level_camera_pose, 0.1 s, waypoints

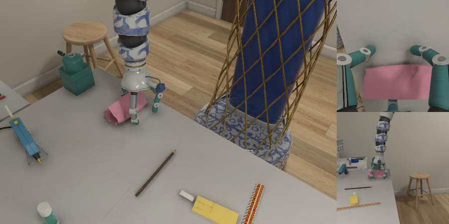R -83 596 621, 3 99 -16, -94 -3 -34, 82, tips 0 -45 147, 39 23 147, -48 28 146. Camera 618, 0 69 72, 100 -1 0
R479649405503599484406497466082t500500500i500500500m500500500

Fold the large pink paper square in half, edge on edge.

R479650406504599486406499466087m493502500
